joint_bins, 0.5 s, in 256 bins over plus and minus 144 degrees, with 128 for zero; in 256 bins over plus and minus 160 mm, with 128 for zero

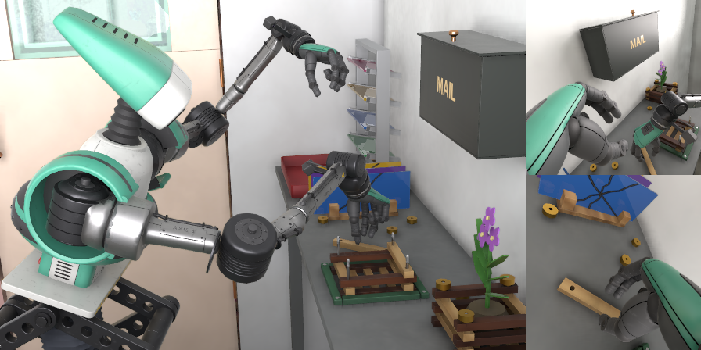R joints 92 -1 -65 68 62 -68 1, 602 178 40, 0 0 -100, 49 87 0, 31, tips 15 24 124, 24 69 126, 6 70 126, -9 40 66, -22 39 60. L joints 83 74 -16 95 117 -80 7, 522 315 352, 8 -57 -82, -86 37 -35, 32, tips 15 -23 125, 24 -70 126, 6 -70 126, -10 -40 66, -21 -39 60. Torso joints 92. Base. Camera 552 -1305 641, -11 95 -29, 99 10 -4

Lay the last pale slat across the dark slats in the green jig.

126 128 127 128 127 130 127 56 128 132 127 128 125 128 128 125 127 127 128 128 129 128 128 128 128 128 128 128 128 128 84 128 128 128 128 128 128 128 128 128 128 128 128 128 128 128 128 128 128 128
